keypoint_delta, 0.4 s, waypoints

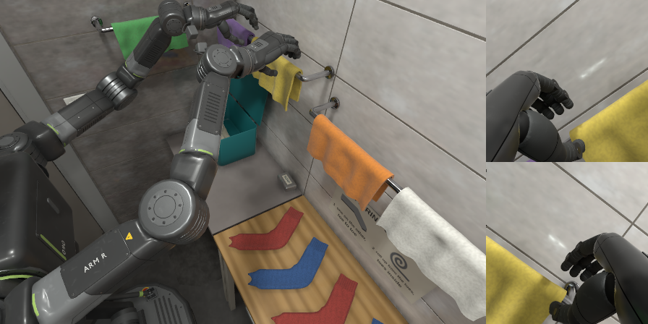R 96 346 680, 54 70 46, 54 -71 45, 43, tips 14 18 124, 21 76 125, 4 76 126, -13 76 122, -28 78 110. L 14 343 854, 67 70 23, -66 71 -23, 43, tips 15 -18 124, 21 -76 125, 4 -76 125, -13 -76 122, -28 -78 109. Base. Camera 1755, 0 73 69, 100 0 0

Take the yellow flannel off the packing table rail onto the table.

R521517520499505493506499496t500500500i500500500m500500500r500500500l500500500 L523520507496503499503497501t500500500i500500500m500501500r500500500l500500500
